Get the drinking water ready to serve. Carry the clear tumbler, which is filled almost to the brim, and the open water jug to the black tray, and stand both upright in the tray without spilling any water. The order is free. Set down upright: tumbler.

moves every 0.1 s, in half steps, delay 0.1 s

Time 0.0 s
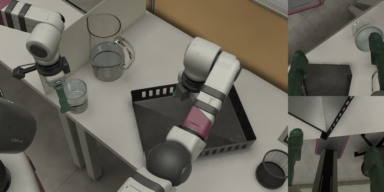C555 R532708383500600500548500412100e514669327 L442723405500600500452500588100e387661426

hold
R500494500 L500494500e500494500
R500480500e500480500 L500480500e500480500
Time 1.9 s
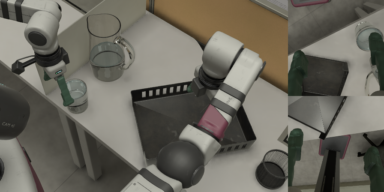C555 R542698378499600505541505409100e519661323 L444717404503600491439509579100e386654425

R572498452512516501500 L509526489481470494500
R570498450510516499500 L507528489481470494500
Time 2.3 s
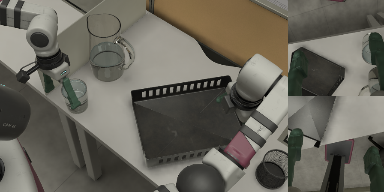C555 R558697368499599514530514405100e527663314 L445723401511597478423523560100e382659424

R563498441508516499500 L501524488483468494500
R557498440506516499500 L501522488483470494500
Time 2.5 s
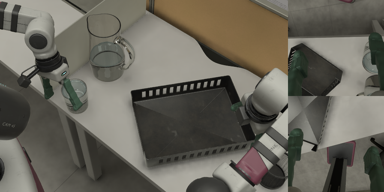C555 R565697361500598518524517404100e531665308 L446726400517595472417529548100e380660422

R551498441506514497500 L501520488481470494500
R540498452504510496500 L501518490483470494500
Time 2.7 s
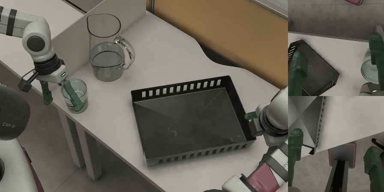C555 R571697355502598520518520404100e534666302 L446729399522592468413534536100e377660421

R528498463504508498500 L499518492483470492500
R517498478502504498500 L499516494483468492500
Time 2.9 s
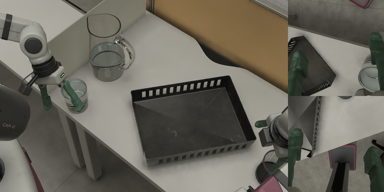C555 R575696350503597522515521403100e536667298 L446731398529589465410538523100e375661419

R507500491500502498500 L498514496485468494500
R502500498 L498512500487468494500
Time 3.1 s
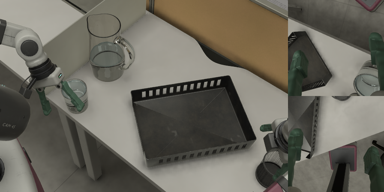C555 R577696348504597523514522403100e537668295 L446733397537585463409542506100e371662417

L498510502487466492500
L498510504485466492500
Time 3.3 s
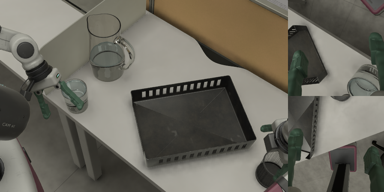C555 R577696348505597523514522403100e537668295 L446734397542583464410544496100e370661416

L495510506485468494500
L495508507486468496500
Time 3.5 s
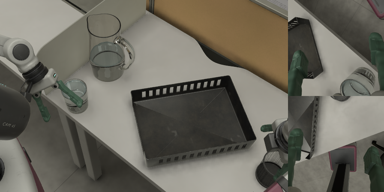C555 R577696348505597523514522403100e537668295 L445735398549579465413546481100e367662413

L495508511486466496500
L492508513487466494500
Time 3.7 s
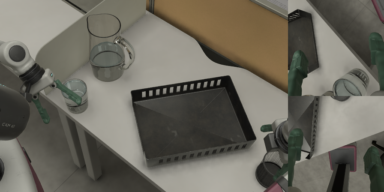C555 R577696348505597523514522403100e537668295 L445736399556576468418545465100e363664409

L492508513487468494500
L490506513485468494500
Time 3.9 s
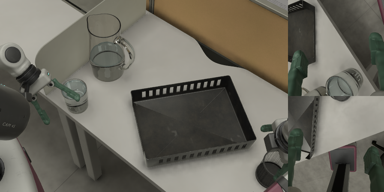C555 R577696348505597523514522403100e537668295 L444737401561573471424545452100e360665406

L490506515485468494500
R500500500 L490508517485466494500
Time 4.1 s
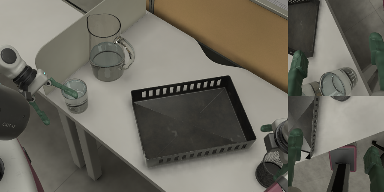C555 R577696348505597523514522403100e537668295 L443737402565571474430543443100e358666404

L492508519485466494500
L492506519485468492500
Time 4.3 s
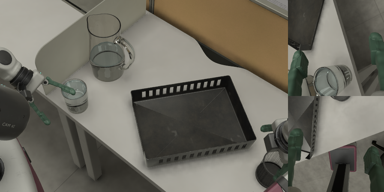C555 R577696348505597523514522403100e537668295 L442738404570568479439541432100e356669400

L492506519487468492500
L490506521485468492500
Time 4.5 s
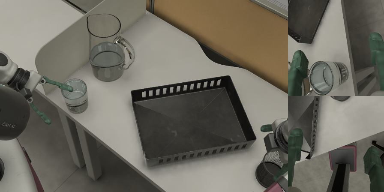C555 R577696348505597523514522403100e537668295 L441739406574565483449539423100e353671396

L490506521485468492500
L492506521485468492500
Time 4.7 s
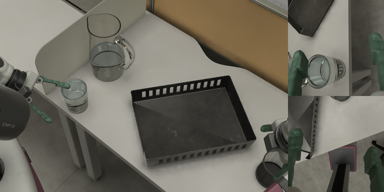C555 R577696348505597523514522403100e537668295 L440740409578562489460535415100e352674392

L492506521485468490500
L492506521485468490500
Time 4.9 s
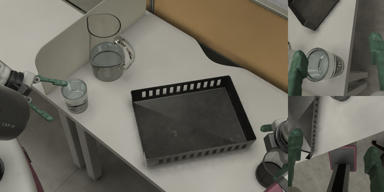C555 R577696348505597523514522403100e537668295 L438740411582558497476530408100e350678386

L491506523485468490500
L491508523485470488500
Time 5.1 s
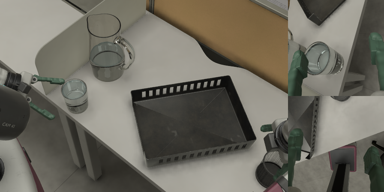C555 R577696348505597523514522403100e537668295 L438741413583555502485526405100e349679384

L492508521485470488500
L494508521483470488500
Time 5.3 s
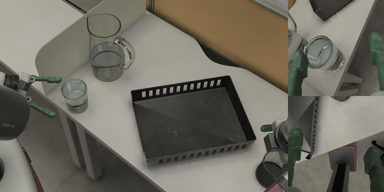C555 R577696348505597523514522403100e537668295 L436742416585551510500519402100e349683378

L494510521483470488500
L494512521483470490500
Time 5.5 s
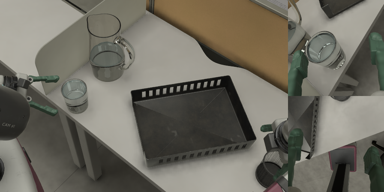C555 R577696348505597523514522403100e537668295 L436743418586548515510514401100e349685376

L494512519485472490500
L494510515489478491500
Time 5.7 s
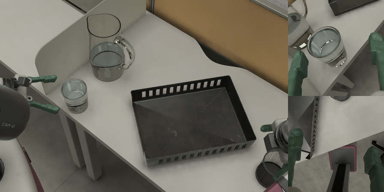C555 R577696348505597523514522403100e537668295 L435744421586546522521507403100e349688373

L497506510491484493500
L499504506494490497500
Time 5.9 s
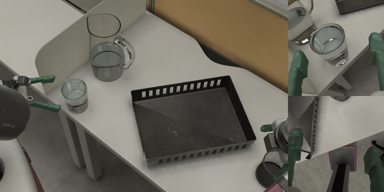C555 R577696348505597523514522403100e537668295 L435745422586544527530501405100e350692369

L500502504496496500500
hold
